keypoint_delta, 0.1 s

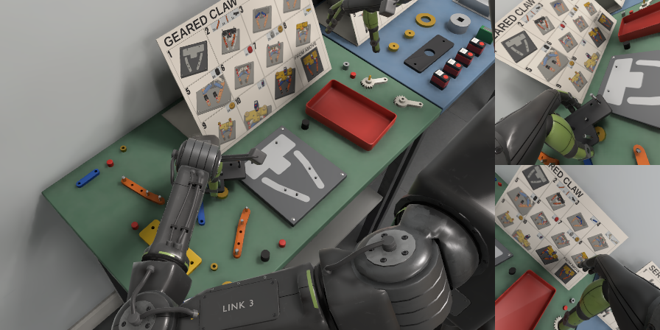R 238 733 857, 1 100 -1, -81 1 58, 96, tips 15 -12 123, 21 106 124, 4 106 125, -13 107 122, -28 104 102. L -71 861 575, 1 100 0, 9 0 -100, 72, tips 15 1 125, 24 -86 125, 6 -86 125, -10 -42 56, -22 -42 51. Base. Camera 915, 0 82 57, 100 0 0

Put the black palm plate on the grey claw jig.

R500500500500500501500499501t500500500i500500500m500500500r500500500l500500500 L547499515517499521485499484t500489501i500504500m501506500r500500500l501500500 B500500500
